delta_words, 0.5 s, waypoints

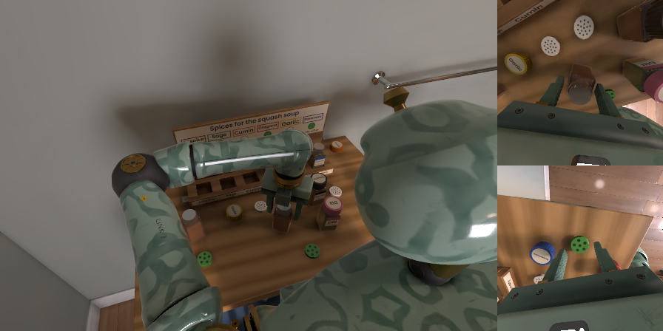R 393 571 455, 0 100 0, 60 0 -80, 51. L 78 538 389, -1 100 -1, 94 1 -33, 58. Base. Camera 609, -2 69 72, 100 2 0

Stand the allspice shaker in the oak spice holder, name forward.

R right 0 L left 1 down 6 tipaway 0 close 20 B500500500
